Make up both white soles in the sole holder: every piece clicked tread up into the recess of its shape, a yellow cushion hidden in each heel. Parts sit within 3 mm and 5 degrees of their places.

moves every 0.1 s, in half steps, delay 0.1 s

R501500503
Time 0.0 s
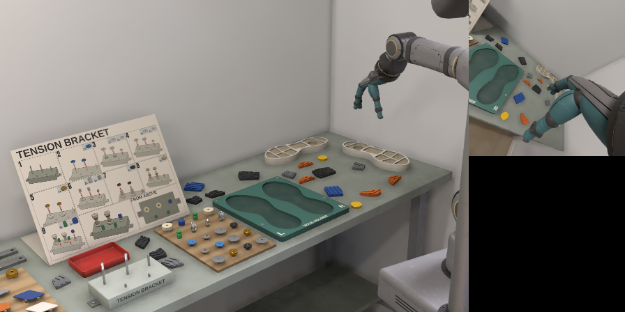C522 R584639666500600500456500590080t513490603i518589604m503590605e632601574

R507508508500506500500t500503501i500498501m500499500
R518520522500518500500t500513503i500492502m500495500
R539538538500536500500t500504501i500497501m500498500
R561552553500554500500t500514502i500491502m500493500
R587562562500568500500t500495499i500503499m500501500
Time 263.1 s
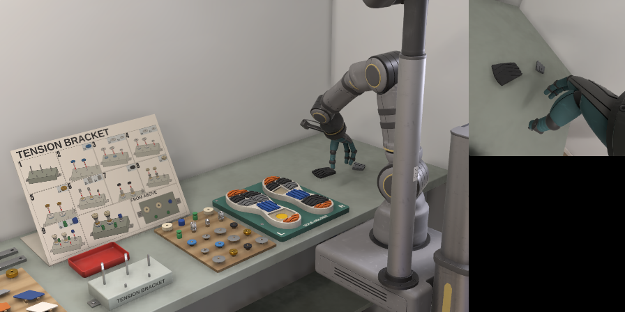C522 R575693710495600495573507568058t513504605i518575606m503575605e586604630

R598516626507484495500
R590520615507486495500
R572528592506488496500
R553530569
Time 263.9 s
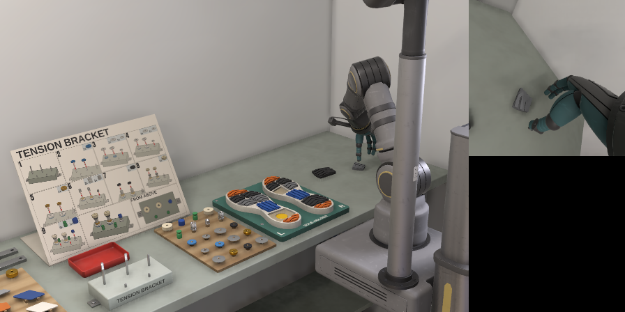C522 R597699738500600499564501577058t513504605i517575606m503575605e581612649

hold
hold
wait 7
R489514512503496499500
R481528524503494499500
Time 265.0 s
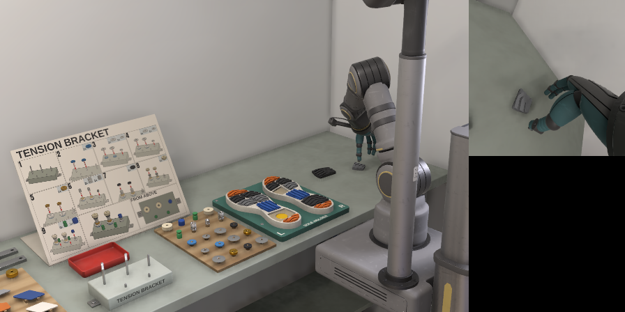C522 R597699738500600499564501577058t513504605i517575606m503575605e580612649

R472542533
R472546533500496500500
R479548523
R487544512
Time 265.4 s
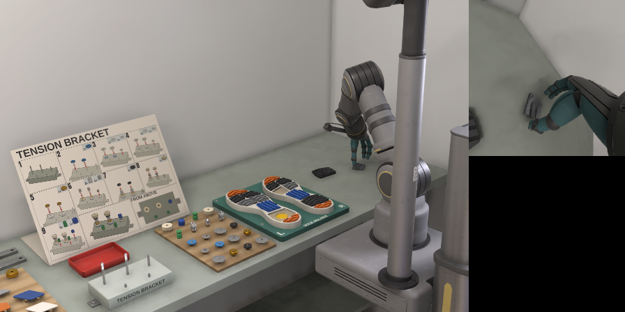C522 R593705743500600500562500579058t513504605i517575606m503575605e578616653

R496532504
hold
hold
hold
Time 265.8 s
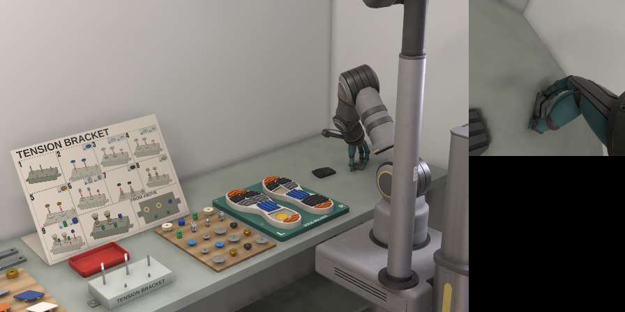C522 R592710744500600500561500579058t513504605i517575606m503575605e575619656

R500500500t500503500i500499500m500497500
R500498500t500508500i500493500m500492500
Rt500512500i500489500m500488500
Rt500512500i500489500m500488500
R500498500t500511500i500489500m500488500
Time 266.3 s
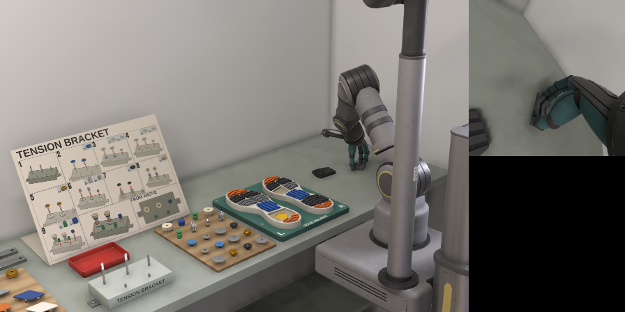C522 R592710744500600500561500579042t513512605i517567606m503566605e575619656

Rt500499500i500499500m500501500
Rt500504499i500498499m500501499
Rt501509498i500496499m500501499
R499488497t501511498i500495499m500498499
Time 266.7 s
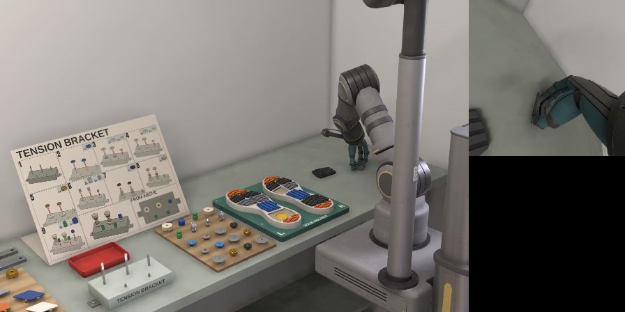C522 R592710744500600500561500579039t513513605i517565605m503564605e576619656

R496466496t501511499i500492499m500495500
R477448479500504500500t500510499i500491499
R445440454500508500500m500495499
R412446426500512500500
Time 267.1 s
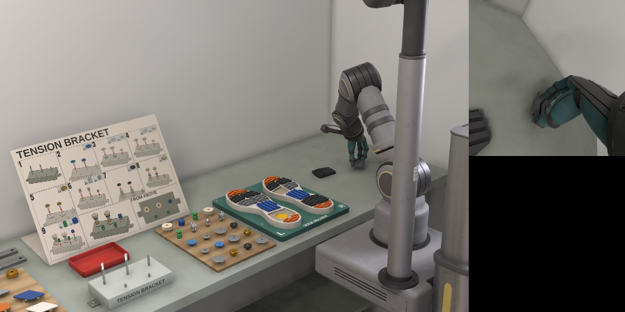C522 R591705742500600500562500579037t513514605i518564605m503563606e576617654

R384458406500516500500
R371468392500518500500
R364478387500520500500
R361484385500520500500
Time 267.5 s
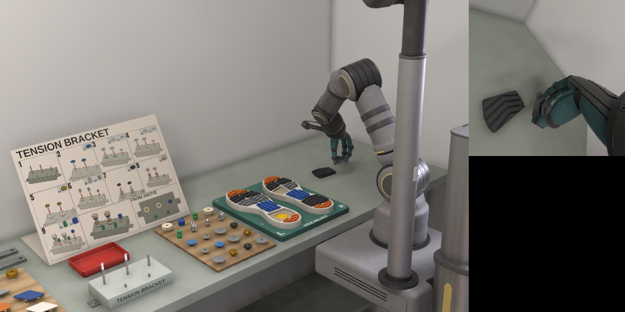C522 R574698728500600501568500573036t513514605i518564605m503563605e573611642

R361488385498520499500t501512498i500493499e484492452
R360492382498520499500
R360496382498520499500
R364502384498518499500
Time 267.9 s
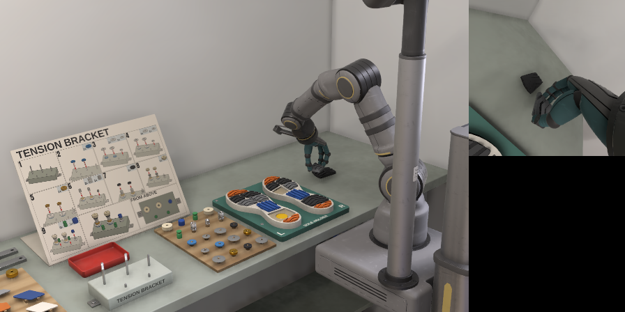C522 R552696710500600501575499566036t513514605i518564606m503563605e571609634

R367508390498518499500
R385514404497516501500
R407520422499512502500
R438520446499508502500
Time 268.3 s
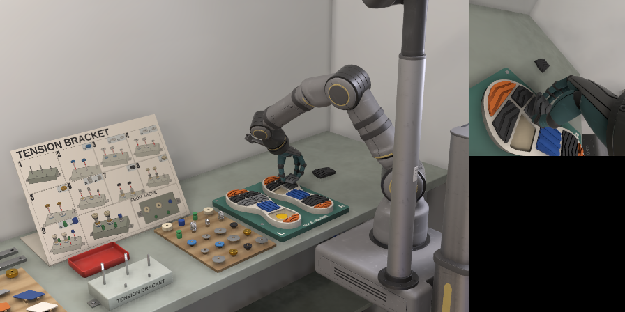C522 R533697694500600501581499559036t513514605i518564606m503563605e564612629

hold
R486508488
hold
hold
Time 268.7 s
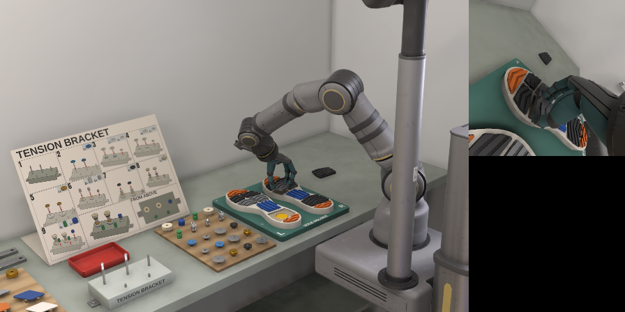C522 R527700688500600501583500556036t513514605i518564606m503563605e560614628

hold
hold
hold
R503498504
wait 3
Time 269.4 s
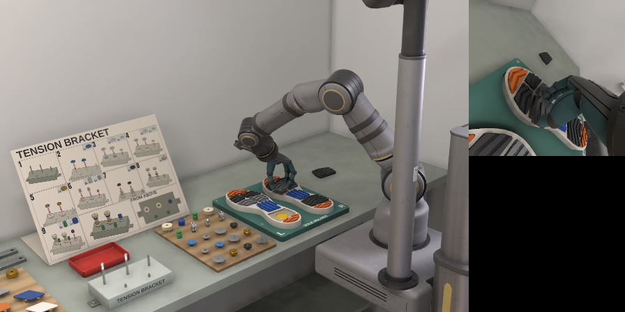C522 R527700688500600501583500556037t513514605i518564606m503563605e560614628

R502500501
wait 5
R498500499503502490500
R495500497505502482500
R495504497
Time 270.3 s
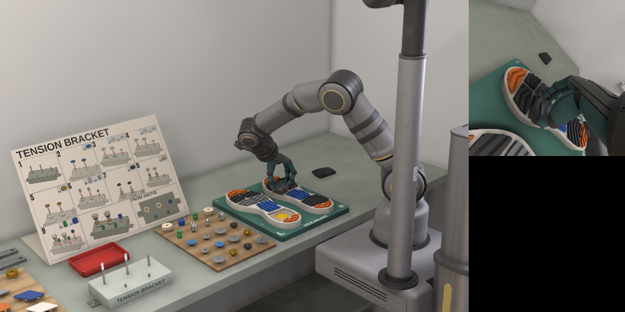C522 R527700688502600501583498556037t513514605i518564606m503563605e560614628

R496508498
R500510500500500496500
R502510501
hold
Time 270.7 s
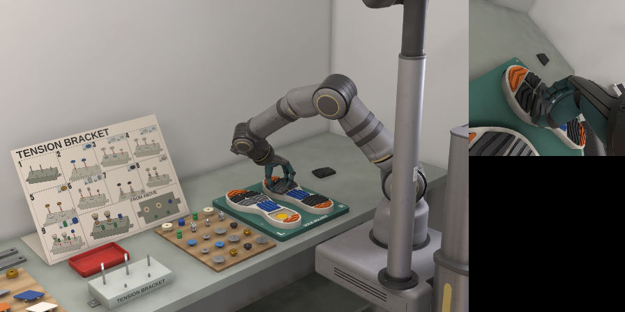C522 R526701688508600503583492556037t513514605i518564606m503563605e556617628

hold
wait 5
Rt501506499i500496499m500498499
Rt500501500i500499500m500499500
Rt500499500i500501500m500501500
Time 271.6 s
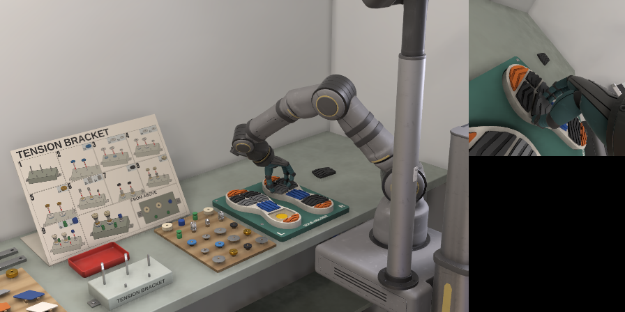C522 R526701688508600502583492556038t513513605i518564605m503563605e556617628

Rt500499500i500502500m500502500
Rt500498500i500503500m500503500
Rt500498500i500504500m500503500
Rt500496500i500505500m500504500
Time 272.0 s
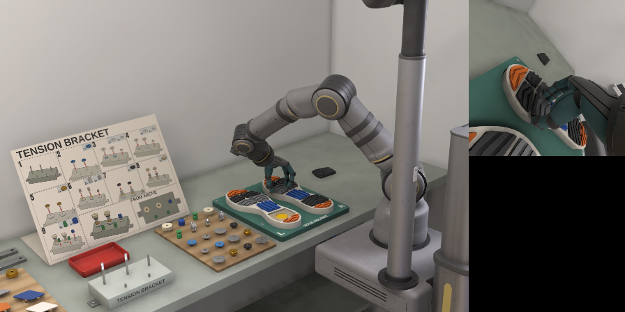C522 R526701688508600503583492556042t513511605i518566605m503565605e556617628

Rt500497500i500505500
Ri500504500
Ri500501500
R501492503495500509500t500501500i500499500
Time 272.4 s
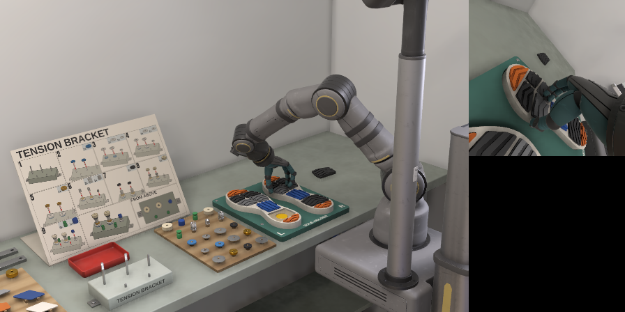C522 R526702688508600502583492556049t513508605i518571605m503569605e556617628

R503478504487500525500
R502470501483500534500i500498500
R494470495483500534500i500499500
R482480487487500525500
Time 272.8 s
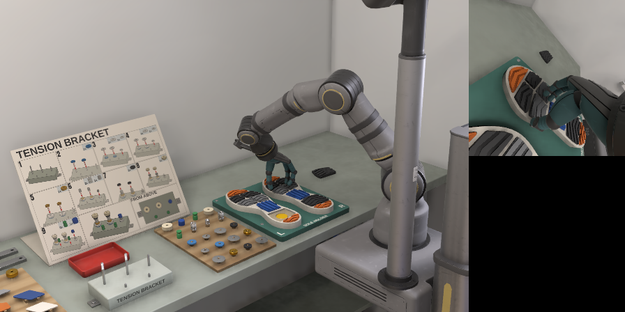C522 R526699688497600497583505556048t513509605i518570605m503569605e560614629

R470492480
R470506480
R478518487
R490528493
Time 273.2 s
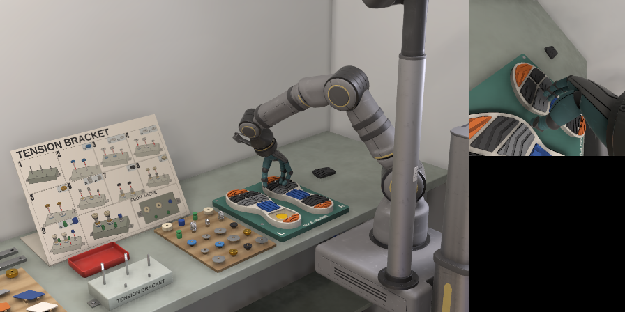C522 R522698685488599493582514555048t513509605i518570605m503569605e563612629

R496530498
R499526502
R500526500
Rm501502501
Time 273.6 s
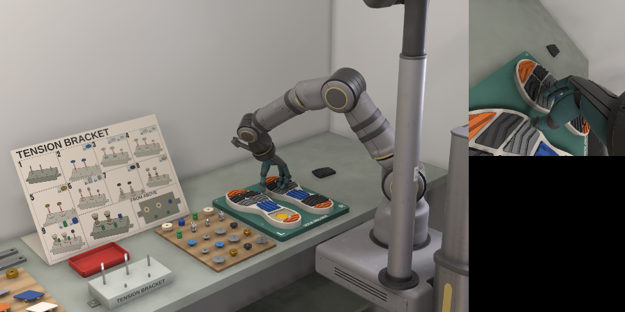C522 R521700684489599493582513555046t513509605i518568605m503568604e561613629

R498520499
R498512499
R497498501i500502501m500504502
R497492501
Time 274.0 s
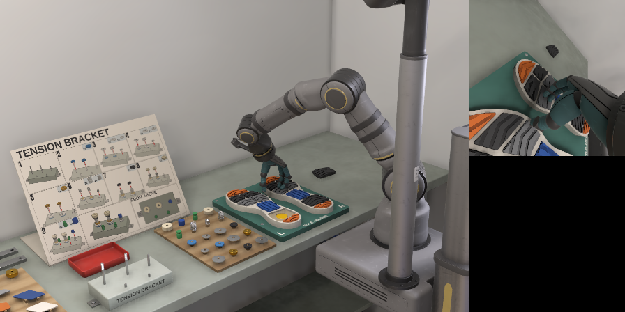C522 R521700684489599494582512555046t513509605i518568605m503567605e561614629

R499492502i500502501
hold
Ri500499500
Rm500499499
